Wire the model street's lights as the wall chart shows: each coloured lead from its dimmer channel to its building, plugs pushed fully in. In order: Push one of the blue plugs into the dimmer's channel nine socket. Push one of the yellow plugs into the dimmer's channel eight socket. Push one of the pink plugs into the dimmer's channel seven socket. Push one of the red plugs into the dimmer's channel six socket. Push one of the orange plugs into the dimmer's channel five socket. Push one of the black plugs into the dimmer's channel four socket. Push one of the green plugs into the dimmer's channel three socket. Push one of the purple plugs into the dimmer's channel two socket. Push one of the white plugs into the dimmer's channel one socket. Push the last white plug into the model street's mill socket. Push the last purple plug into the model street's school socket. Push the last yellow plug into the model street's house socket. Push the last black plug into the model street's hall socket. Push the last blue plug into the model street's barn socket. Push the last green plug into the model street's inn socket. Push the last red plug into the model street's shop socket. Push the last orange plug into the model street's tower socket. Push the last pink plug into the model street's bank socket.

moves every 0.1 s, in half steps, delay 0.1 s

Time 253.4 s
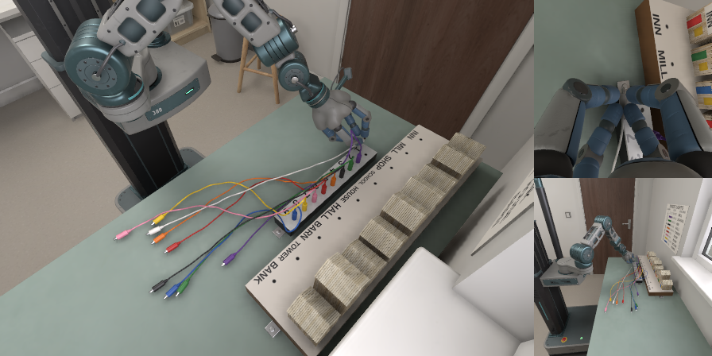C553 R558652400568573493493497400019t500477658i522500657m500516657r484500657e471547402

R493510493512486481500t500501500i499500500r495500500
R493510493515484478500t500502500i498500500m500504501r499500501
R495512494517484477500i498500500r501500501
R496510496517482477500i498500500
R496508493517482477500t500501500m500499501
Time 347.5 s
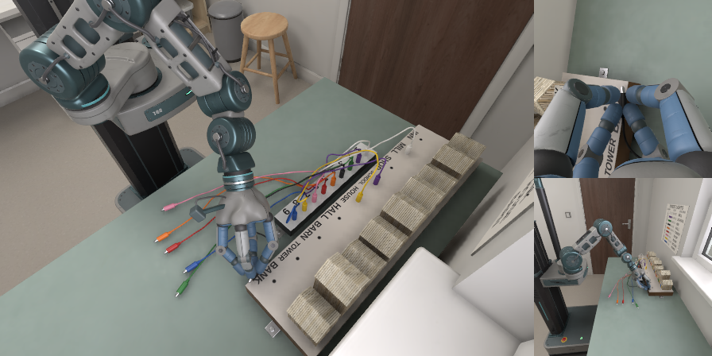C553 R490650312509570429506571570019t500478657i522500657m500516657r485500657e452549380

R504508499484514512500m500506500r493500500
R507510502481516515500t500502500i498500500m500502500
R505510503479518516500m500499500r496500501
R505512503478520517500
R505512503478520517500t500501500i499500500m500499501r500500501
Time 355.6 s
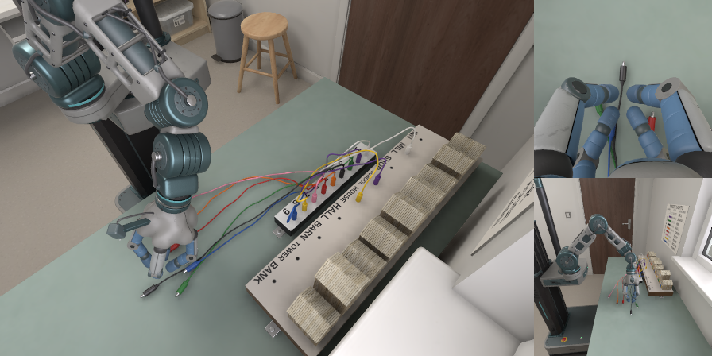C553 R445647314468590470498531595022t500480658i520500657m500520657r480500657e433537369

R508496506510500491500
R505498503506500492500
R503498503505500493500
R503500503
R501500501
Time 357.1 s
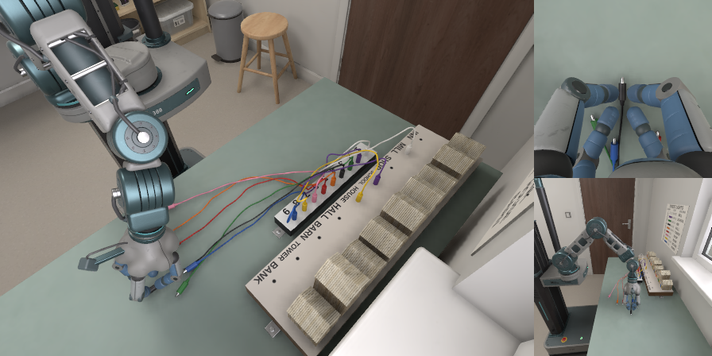C553 R436655306473594479507524597022t500479658i520500657m500521657r479500657e427542360

R491518492e496514490
R496514496
R496512498500500500500
R500508500
R501504499
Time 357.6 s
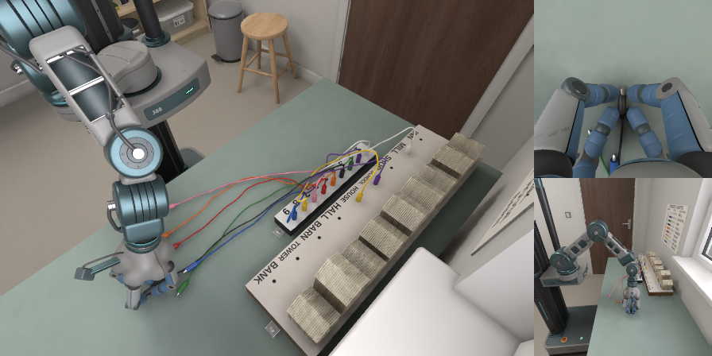C553 R435659305473594479508524597022t500479658i520500657m500521657r479500657e427545358

hold
R500500500
Rt500505500i495500500m500496500r505500500
hold
Rt500505500i495500500m500496500r505500500
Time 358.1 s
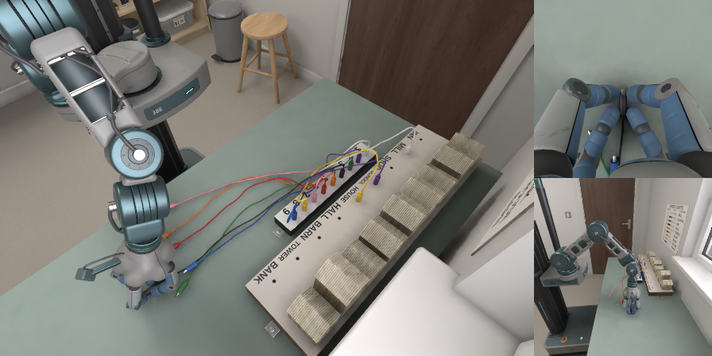C553 R435659305473594479508524597016t500483658i517500657m500518657r482500657e427545358

Rt500505500i495500500m500496500r505500500
Rt500505500i495500500m500496500r505500500
Rt500506500i495500500m500495500r506500500
Rt500506500i495500500m500494500r507500499
Rt500506500i494500500m500494500r508500499
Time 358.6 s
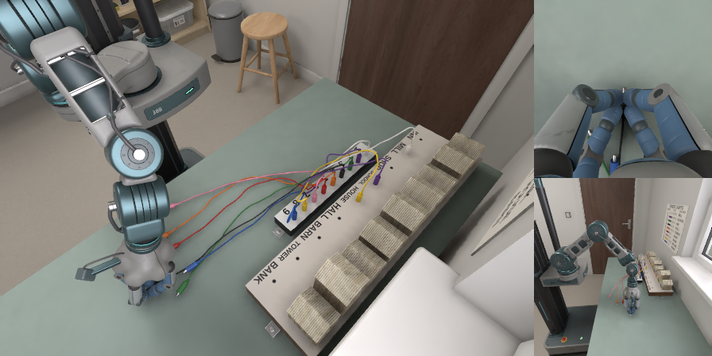C553 R435659305473594479508524597007t500490659i512500658m500515659r486500659e427545358

Rt500505499i494500499m500492499r508500498
R499504499m500491498
Rt500507496i492500496m500491496r510500495
Ri491500496m500491495
Ri492500496m500491495r511500495
Rm500490495r511500495
Rt500506497i492500496
hold
R499502499i493500496
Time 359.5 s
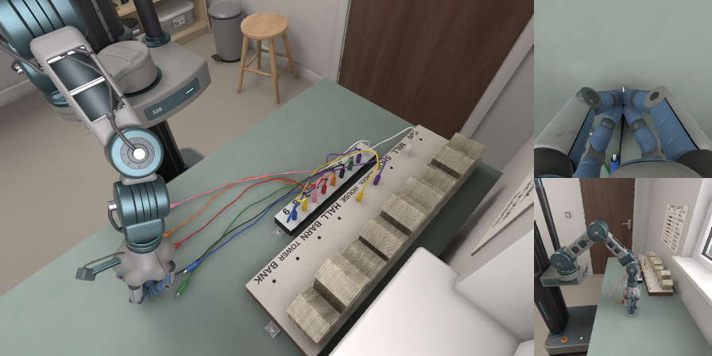C553 R435659305474594479508524597004t500491659i511500659m500514659r487500660e427545358

R499498499t500505497
R497492500
R499484501t500506497m500491496
R500476500t500506497i494500496
R500472500r510500495
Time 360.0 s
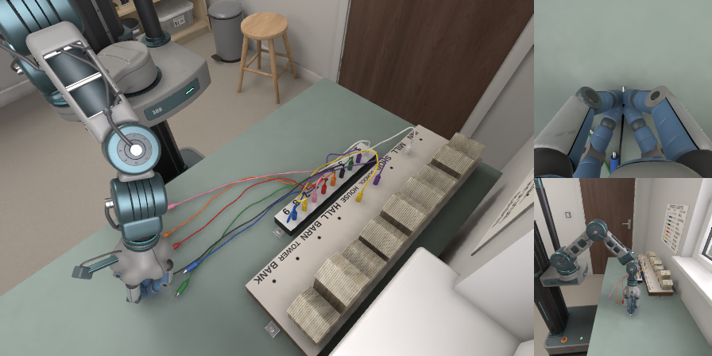C553 R435656305474594479508524597004t500490659i511500659m500513659r488500660e426543359

R500472500t500505497
R500482500
R500494500i494500497
hold
Ri495500497
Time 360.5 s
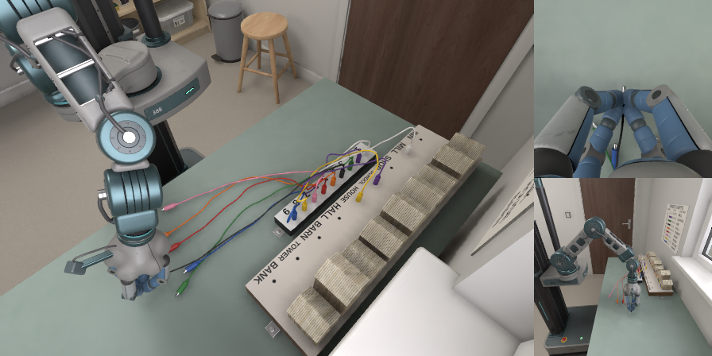C553 R435652305473594479508524597004t500490658i511500658m500513659r488500660e425541361

hold
Rt500504497
hold
R500496500i495500497
R500482500496498498500t500504498
R504466504492498497500
R525460516489496494500i496500497
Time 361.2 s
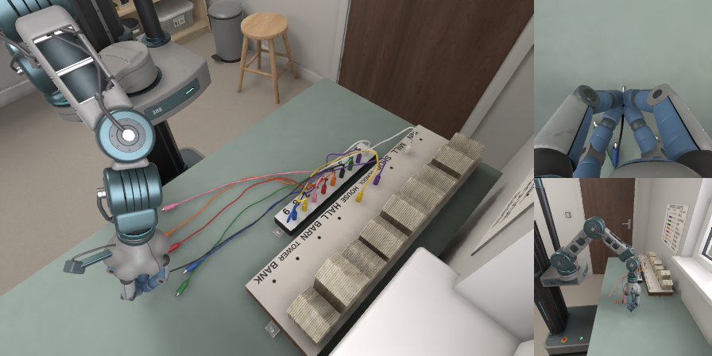C553 R435649304474594477507526596004t500490658i511500658m500513659r488500660e423538363

R552466528488494492500
R577478541485492492500
R591488548484492491500i496500498
R596490551484494491500
R596490551482494489500t500503498e536500543
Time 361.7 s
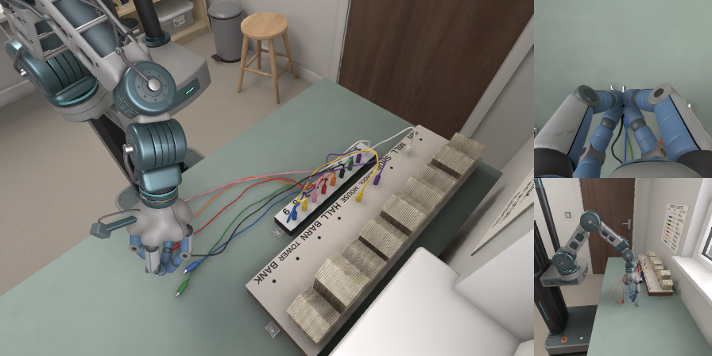C553 R453642314484591462504539592004t500490658i512500657m500513659r488500660e429533374

R598490552484492488500
R595490552485492489500
R596492551484492488500
R595494549484492488500
R584492537482492486500
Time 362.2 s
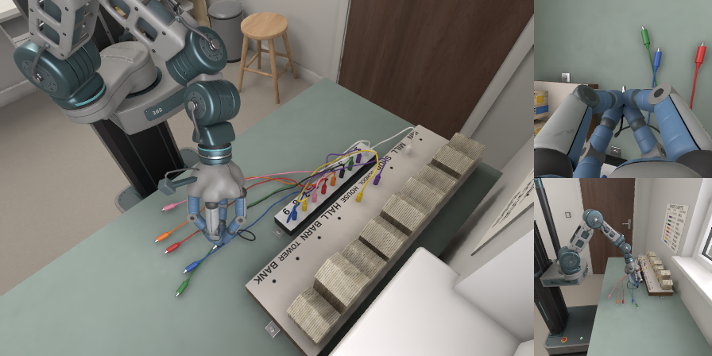C553 R480640327497585448503552585004t500490657i512500657m500513659r488500660e440534385

R570492515480490483500
R522500470480490483500
R476506431482492486500
R465518424488494489500
R482528441493496493500e490526468
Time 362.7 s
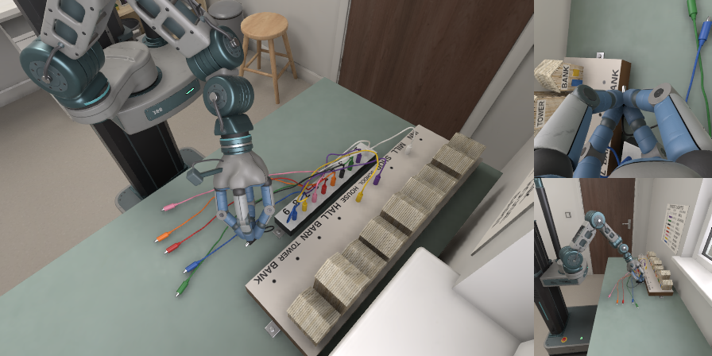C553 R488639321511575435505565576004t500490657i512500657m500513659r488500660e442537384

R499532463496498496500
R508530479
R512526487
R512524487
R506520489499500501500
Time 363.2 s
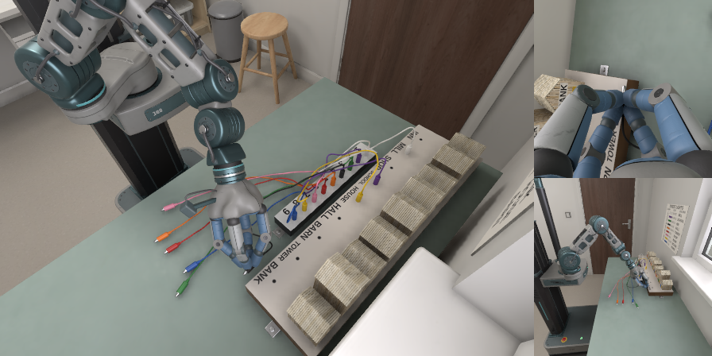C553 R489647313514573433505567574004t500490657i512500657m500513659r488500660e446544379

R506514495497502503500
R504508499497502503500
R503504497497502503500
R500504497496502501500t500499499i500500499m500495496r506500496
R503506497496504501500t500491500i508500500m500501497r498500497
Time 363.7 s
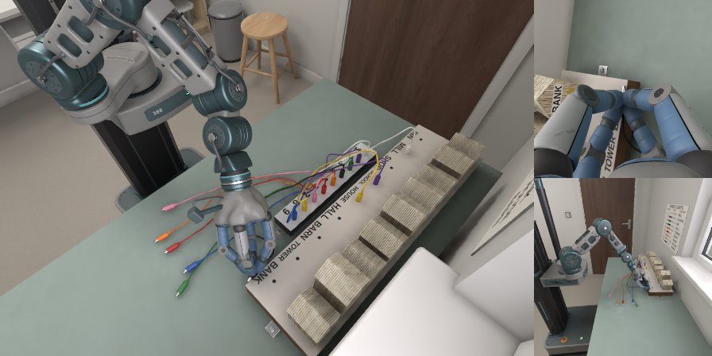C553 R490650312512572431505569573004t500490657i512500657m500513659r488500660e450547379

R503506497496504504500t500487500i513500500m500505498r493500498
R503506497494506505500i510500501m500506500r493500499
R503508497490510509500t500495500i505500500m500507500r493500500
R506508500484514512500t500500501i500500501r494500500
R507510502481516515500t500502500i499500500m500502500r495500501
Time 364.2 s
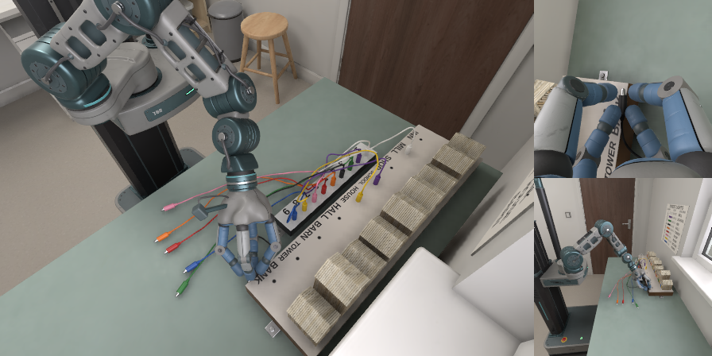C553 R490650311504567426506574567024t500477657i523500657m500519657r482500656e458552382

R505510503479518516500i498500500m500499500
R505512503478520517500r497500502
R505512503479520519500t500501500i498500500e564572521
R507508502479518516500t500501500r501500501e560568519
R504508502481516514500t500501500r501500500e552564516
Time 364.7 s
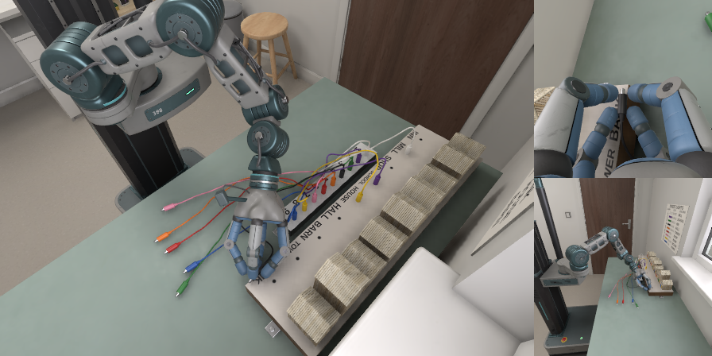C553 R492652311482551416505586551021t500479657i521500657m500519657r478500658e475567387

R503506503488510511500r502500500e536542511
Rt500504500i496500500m500496500r505500500
Rt500503500i497500500m500498500r503500500
Rt500506497i491500496m500492496r510500495
Rt500513493i480500489m500480489r522500488
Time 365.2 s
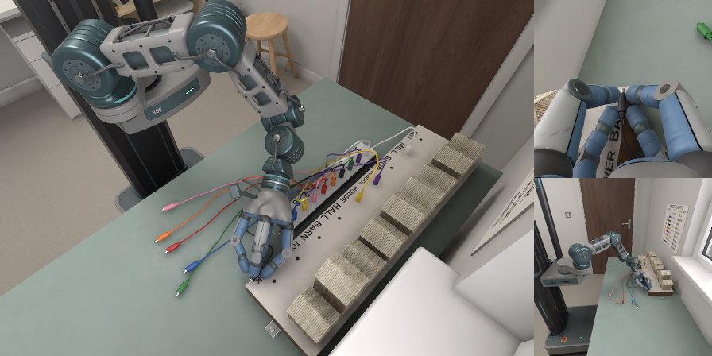C553 R492652312475543413503590543016t500483657i518500657m500518657r480500658e480573389

Rt500513493i480500488m500478488r524500487
R499500501t500513493i479500487m500473484r529500483
Rt500514491i477500484m500470480r532500479
R499498501
R497496503
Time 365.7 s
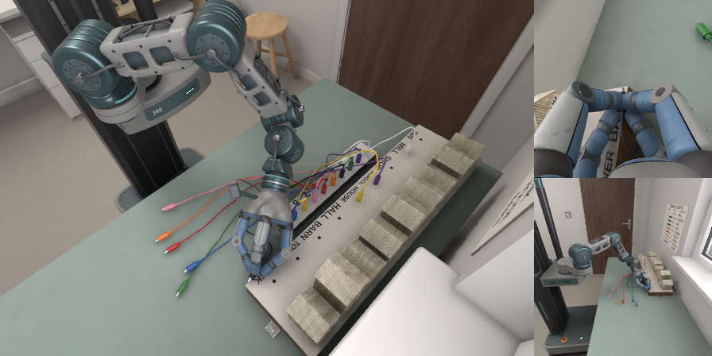C553 R492652312474543414503590544006t500490653i508500653m500515656r483500657e479572389

R497494503
R496492504501500499500
R494488505503498497500
R491482508504496496500
R487476509506494495500
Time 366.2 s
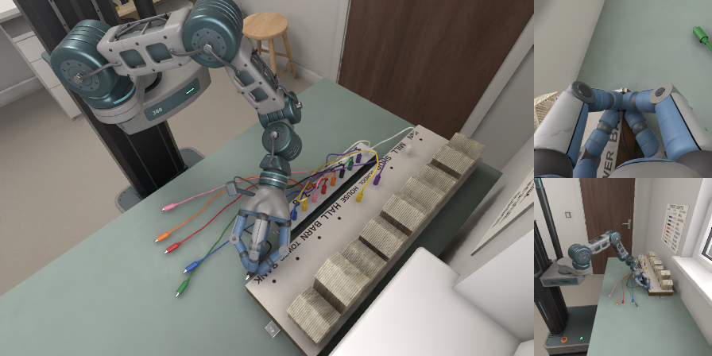C553 R491650313476545414504589545006t500490653i508500653m500515656r483500657e476567389

R485474511509492495500
R487476509510492493500
R488480508510492493500
hold
R499496501
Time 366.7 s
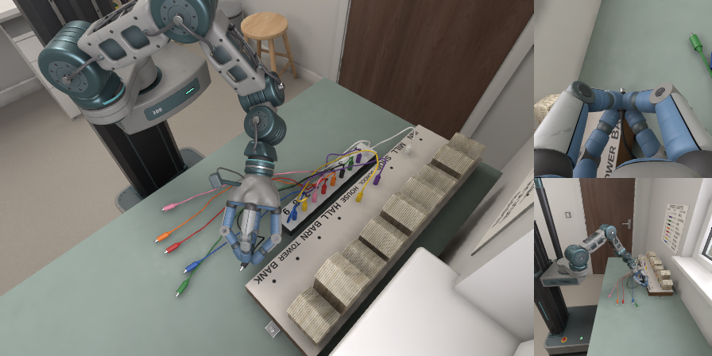C553 R488644316485552416505585552006t500490653i508500653m500515656r483500657e467556389

hold
hold
R494492503506502497500
R493482507513502496500
R494468508519502494500
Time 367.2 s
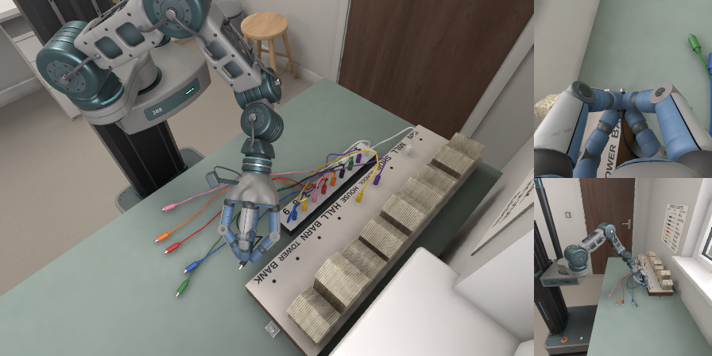C553 R487643316485555418506583555006t500490653i508500653m500515656r483500657e464552389

R501462507525502491500
R511454503532502490500
R517448498535504488500e438448475
R523446498535504485500e439458477
R524446497535502485500
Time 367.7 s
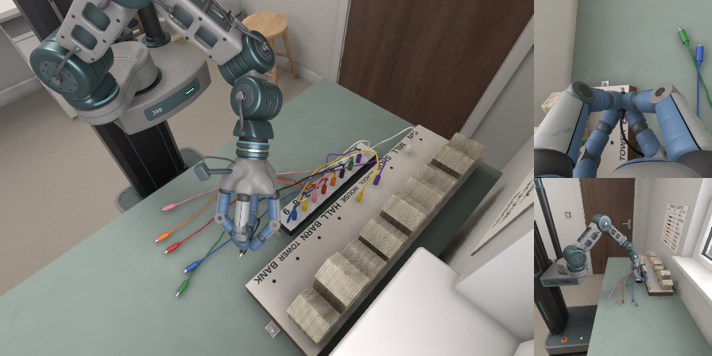C553 R490632318489576435515565574006t500490653i508500653m500515656r483500657e449538384

R527450500534502483500
R532460506534504483500
R539472514532504482500
R546486521531502480500
R547492525531502478500
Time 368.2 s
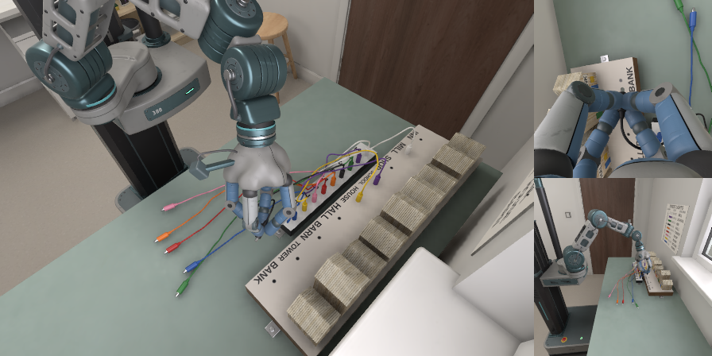C553 R499621321501592461524537589006t500490653i508500653m500514656r483500657e442534378

R547494528531504478500
R547494528531504478500
R548496527531502478500
R548496527531502478500
R548496527530502476500
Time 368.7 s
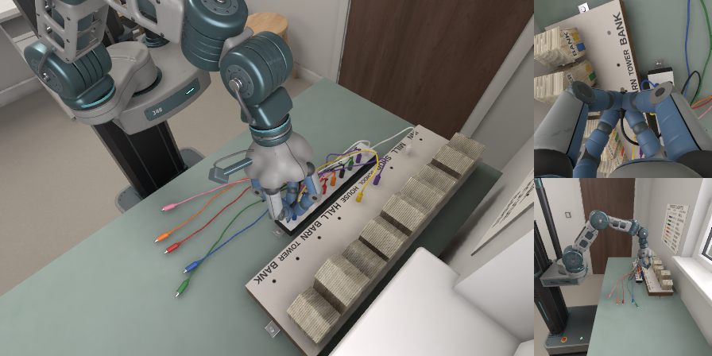C553 R512620329519597487531506595006t500490653i508500653m500514656r483500657e440535372

R549496528530502473500
R548500530531504475500
R551502530531504475500
R555512529528502475500
R560540522521502481500
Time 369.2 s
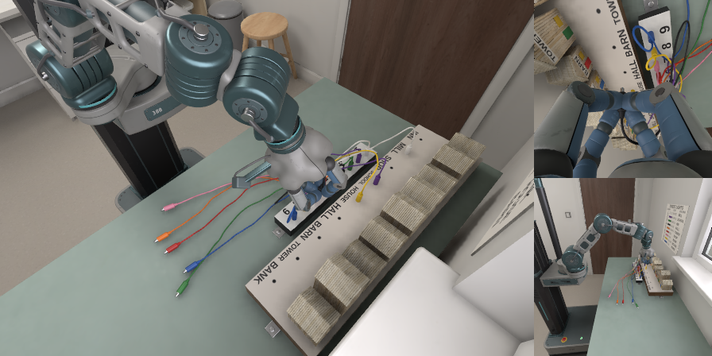C553 R526619337540591511532475592006t500490653i508500653m500514656r483500657e443540364

R560568513512502489500
R546580510e539552484
R524574503
R507560499500500497500
R503548500
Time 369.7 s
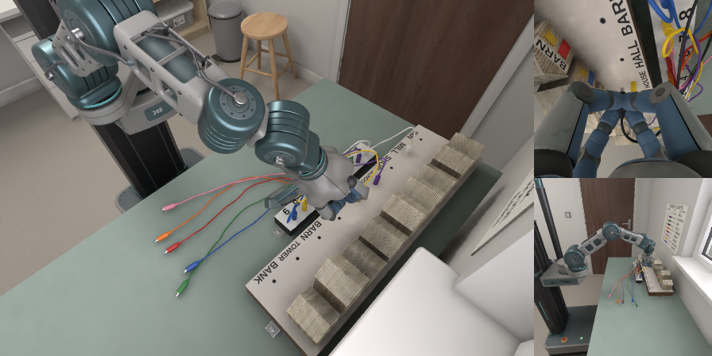C553 R537635340546587518530466589006t500490653i508500653m500514656r483500657e451551359

R501536501
R499524501
R499516501
R500512500
hold
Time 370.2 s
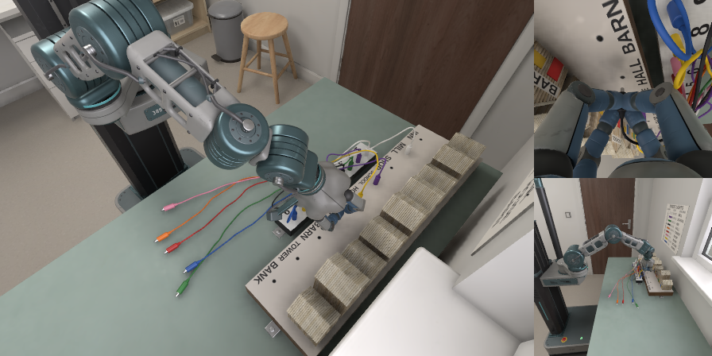C553 R537643340546587518529466589006t500490653i508500653m500514656r483500657e452554358

hold
R500500500
hold
R500502500
R499510501501500499500
R499518501
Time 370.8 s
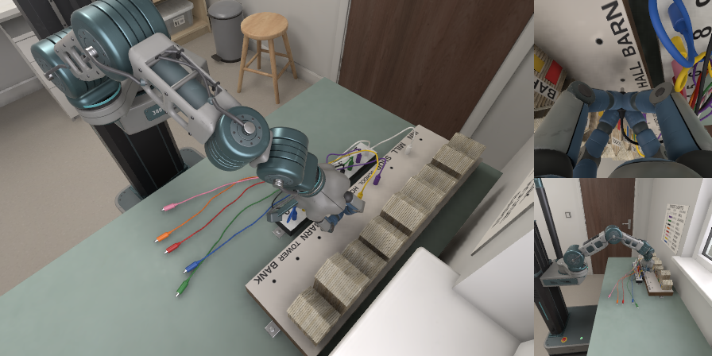C553 R537644340546587518529465589006t500490653i508500653m500514656r483500657e453554358

R499518499500500497500
R499514499
R500514500
R500514500
R500516500
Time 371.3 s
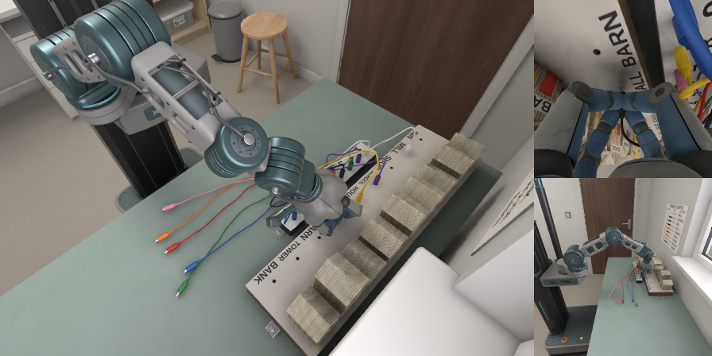C553 R537648340548586518529465589005t500490653i508500653m500514656r483500657e453556357

R500520500
R500522500
R499526501
R500522500
hold
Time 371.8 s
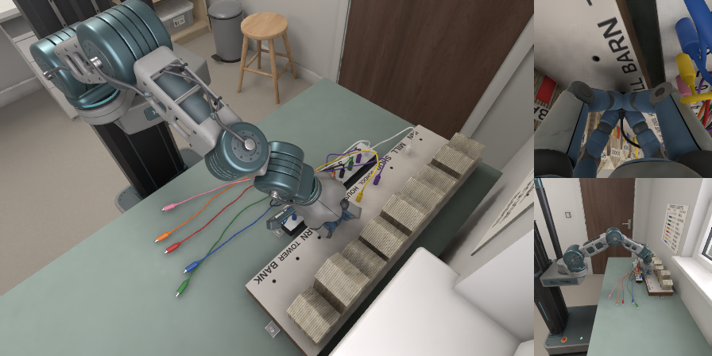C553 R537650340548586518528465589005t500490653i508500653m500514656r483500657e453557357

R500512500
R500508500
R500502500
R500498500
R500496500
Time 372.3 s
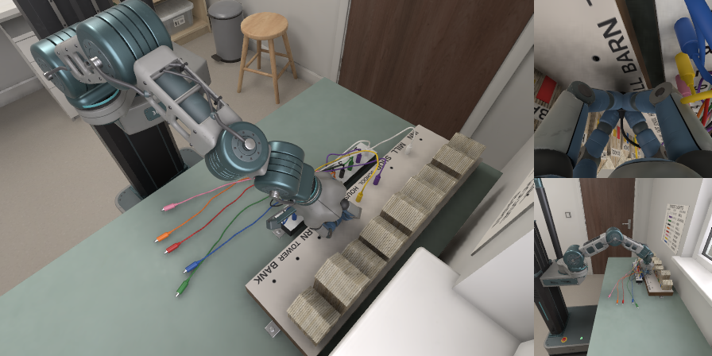C553 R537650340548586518529465589005t500490653i508500653m500514656r483500657e453557357

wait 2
Rt500511494i481500487m500474483r529500482
Rt500502498i494500495m500487492r516500491
Rt500491503i509500503m500503500r499500499
Rt500487504i515500505m500509502r493500501
Ri516500505m500509502r493500501
Rm500508502
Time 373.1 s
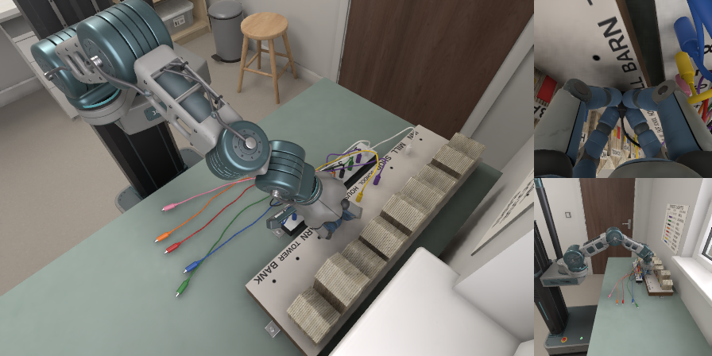C553 R537649340548586518529465589021t500480657i518500656m500520657r479500657e453557357

Ri504500501m500506501r498500500
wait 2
Rm500501500
Rm500500499
R500500500m500499500
R500498500m500499500
R500496500i503500501m500499500
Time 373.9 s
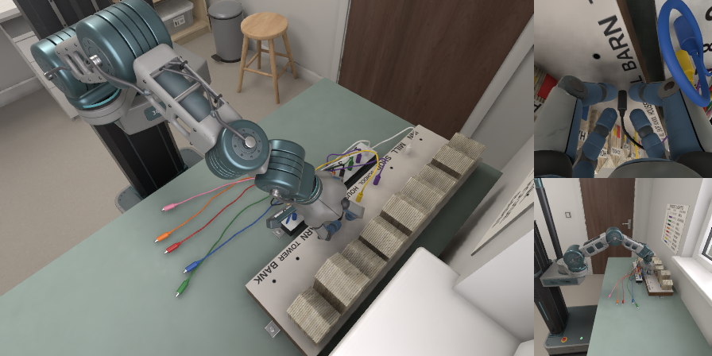C553 R537649340547586518529465589030t500477657i523500657m500526658r476500657e453557357

R501490501m500498500
R501482501i501500500
R496474498i499500500
R489468497
R479458492
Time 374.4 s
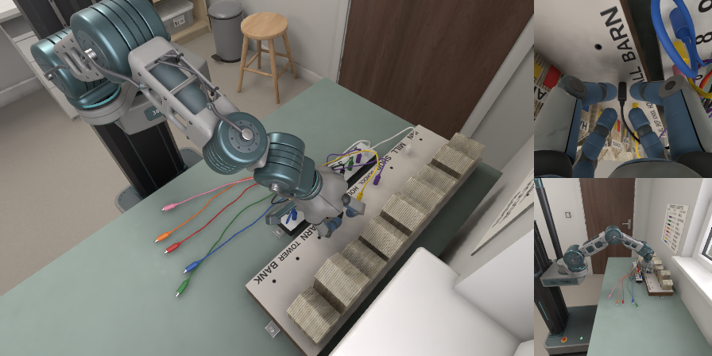C553 R536643340548586518529465589028t500477657i524500658m500524658r476500657e451553358

R471450488
R471440491498500504500t500502500i496500499m500496499r503500499
R479432503497498511500t500507497i488500495m500489495r511500495
R485422513495494518500t500503499i495500498m500496498r504500498
R482410519492492524500t500507497i490500495m500490496r510500496
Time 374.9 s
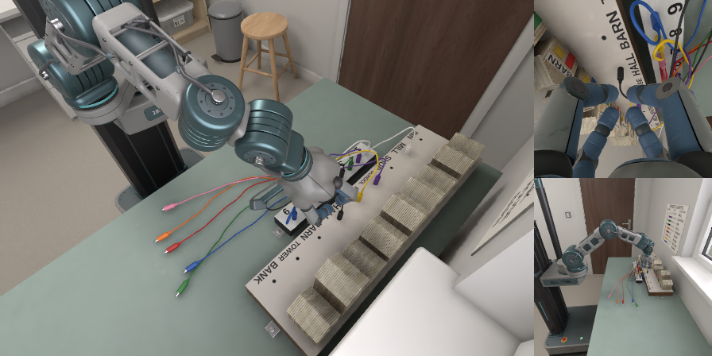C553 R529626339541590517530470590017t500481656i516500655m500517655r483500655e446544362

R462422526489492526500t500499501i501500501m500501501r498500501
R434450535489492526500t500503499i495500498m500495498r505500498e471464539
R414478539489492526500t500496503i507500504m500507504r494500504
R404494537489492526500t500496502
R403506533489492526500
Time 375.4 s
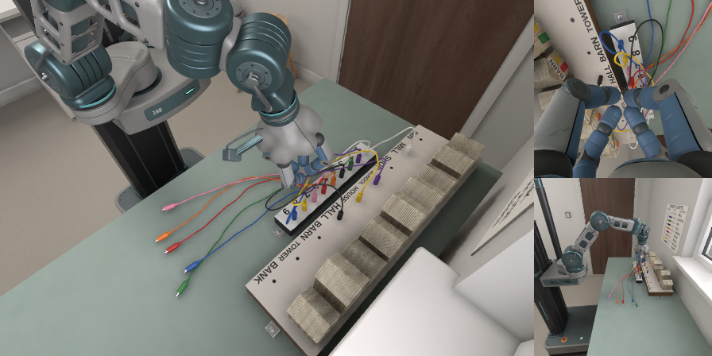C553 R511615348519598509528486595019t500480657i518500656m500518657r482500656e436533373

R403516520487492528500t500499500m500503501
R408528493487492528500r499500500
R420542464486492526500i501500500
R429550445484492525500
R433554440486492523500
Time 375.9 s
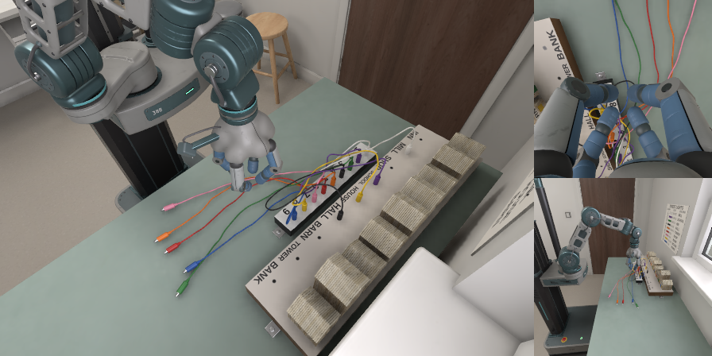C553 R487623343497600497523504597023t500479657i521500658m500521658r479500657e431530378

R434556441484492525500
R437560441484492525500
R449562452485494522500
R465560467486494518500
R478552482489496515500e530532495
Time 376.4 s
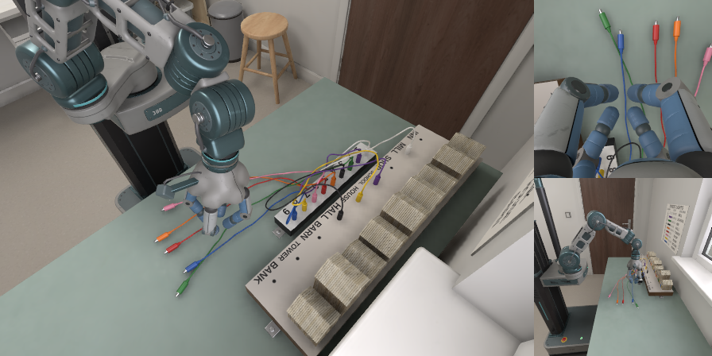C553 R472639329478596485514518597023t500479657i521500658m500521658r479500657e438536374

R489542491491496511500
R493532495493498507500
R496522498496498504500
R496514498
hold
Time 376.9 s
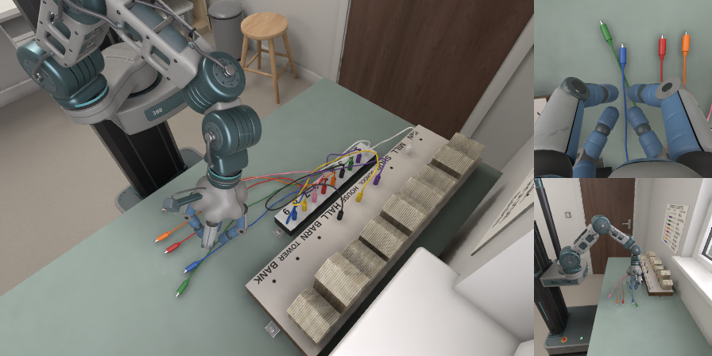C553 R470646328473594480511524596023t500479657i521500658m500521658r479500657e443541373

R500502500499500501500
hold
hold
R488504489
R473510481
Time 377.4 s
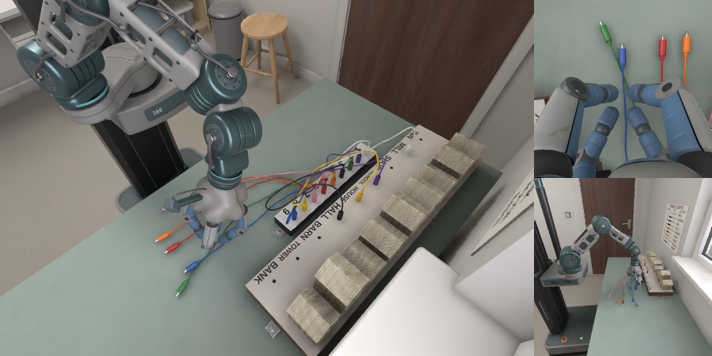C553 R469647327472594479511525596023t500479657i521500658m500521658r479500657e443541373

R458518471
R448522463501498499500
R440524460
R440524460500498500500
R452522468
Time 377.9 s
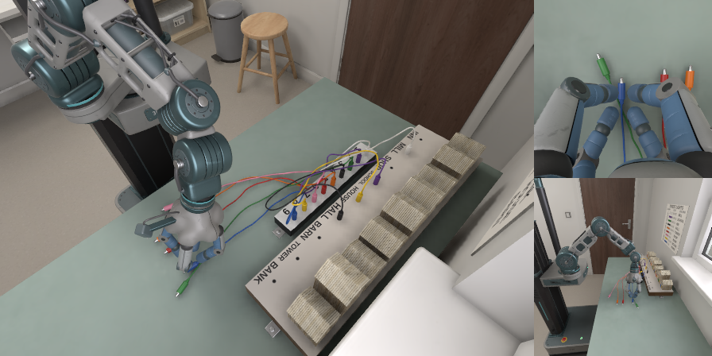C553 R455653318473594480510524597023t500479657i521500658m500521658r479500657e436543367

R466520477
R481520488
R489520494
R497516497
R499512499
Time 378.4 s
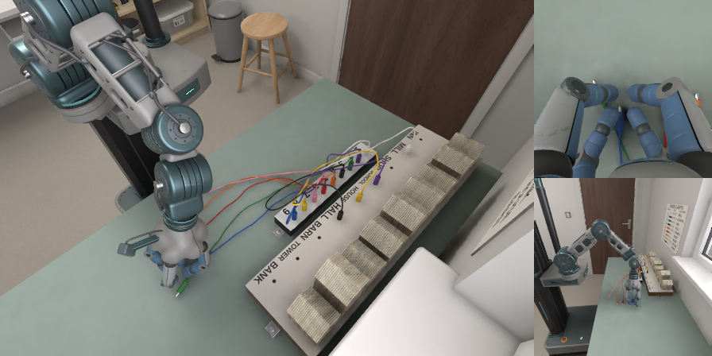C553 R450658314473594479510524597023t500479657i521500658m500521658r479500657e435545363

R506506500
R510502502
R512500505
R515500508e505504506
R518500511e507506507
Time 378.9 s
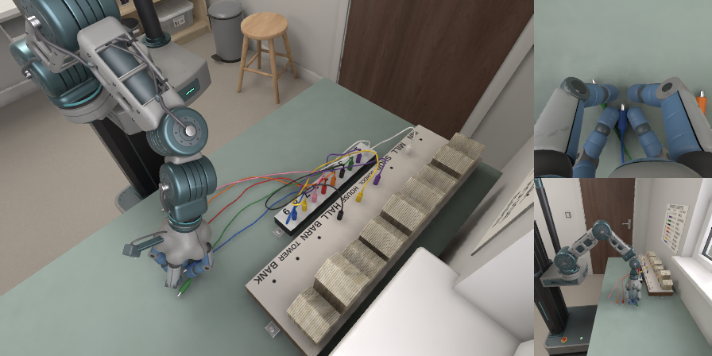C553 R452659315473594479510524597023t500479657i521500658m500521658r479500657e437546364

R515500511
R515500511
R511500509
R505500506
R501500501
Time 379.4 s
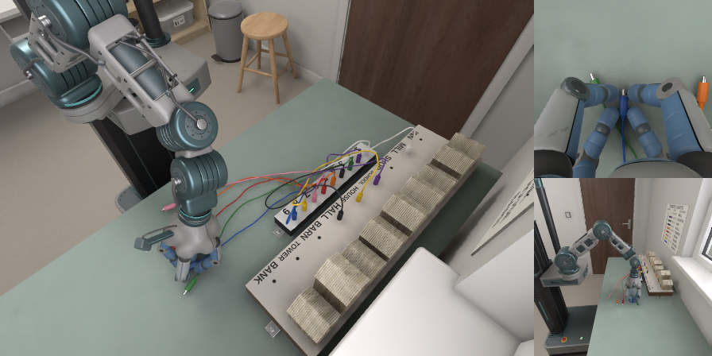C553 R455659317473594479510524597023t500479657i521500658m500521658r479500657e439546365

hold
Rt500505500i495500500m500495500r505500500
hold
Rt500505500i495500500m500495500r505500500
Rt500505500i495500500m500494500r505500500
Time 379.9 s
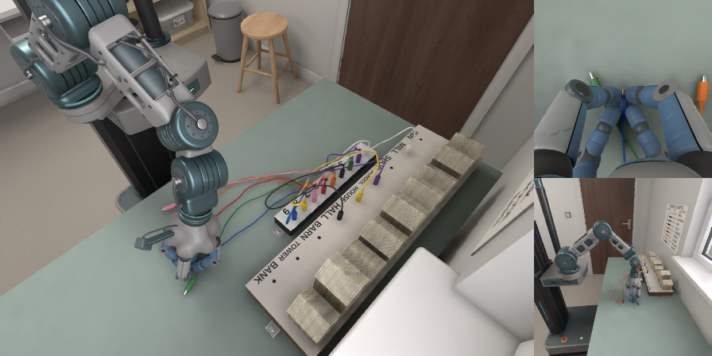C553 R456659317473594479510524597014t500484657i517500658m500517658r483500658e439546365

Rt500505500i495500500m500494500r505500500
Rt500505500i495500500m500493499r506500500
Rt500505500i495500500m500492499r507500499
Rt500505500i494500500m500491499r508500499
Rt500505499i493500499m500491498r509500498
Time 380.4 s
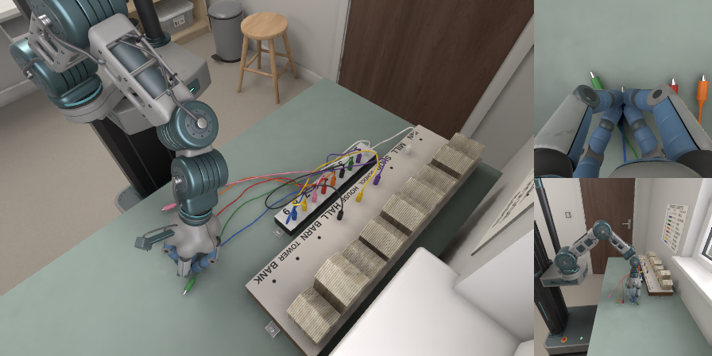C553 R456659317473594479510524597006t500490659i512500659m500514660r486500660e438546365

R499504499t500506497i492500496m500489494r510500495
Rt500507497i491500496m500488494r512500495
Ri491500495m500488494
Rt500506497i492500496
Rr511500495
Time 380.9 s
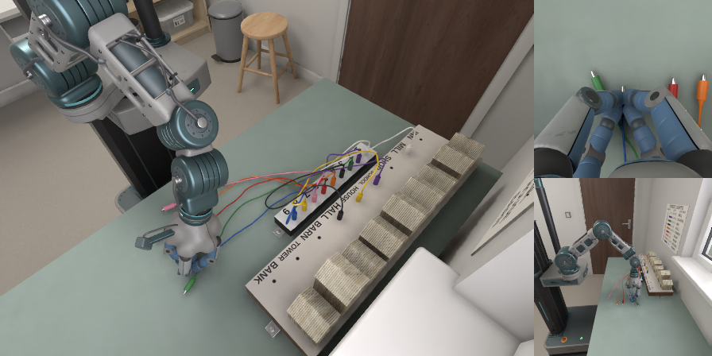C553 R456659317473594479510524597004t500491659i511500659m500514660r486500660e438546365

Rt500505497
Ri493500496
R496502498
R496496498t500505497
R497488500
R500482500t500504497i494500496r511500495
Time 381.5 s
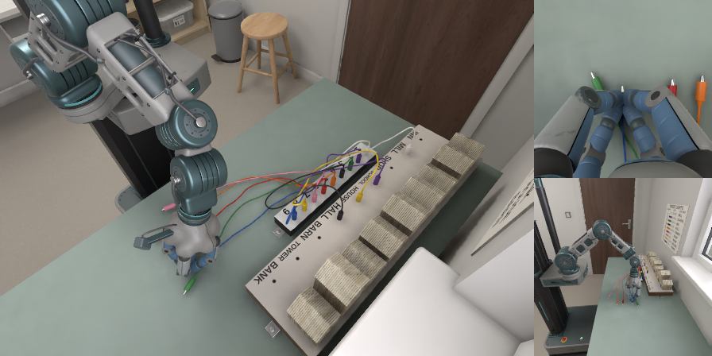C553 R455658317473594479510524597003t500491658i511500659m500513660r487500660e438545365

R500474500
R500470500
R500474500t500504498
Ri494500497
hold
